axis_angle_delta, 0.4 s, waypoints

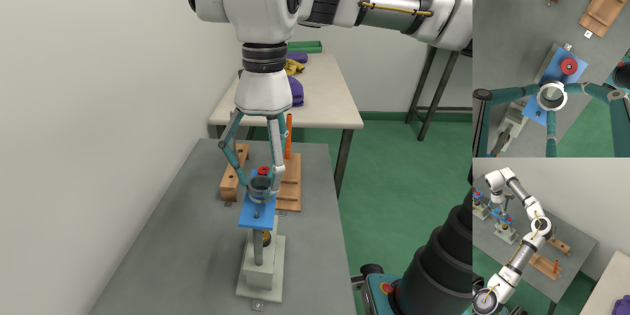R 522 137 262, 4 4 -100, -100 5 -4, 44, tips 0 -27 199, 25 15 199, -25 14 199. Base. Camera 489 481 560, 17 -80 -57, -98 -16 -7

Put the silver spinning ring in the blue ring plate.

position: -0.1 -0.2 -0.8; rotation: 0.69 -0.72 -0.06 0.4; gripper: 2.9; thumb: 0.0 1.1 -0.2; index: -1.3 -0.8 -0.4; middle: 1.3 -0.8 -0.4
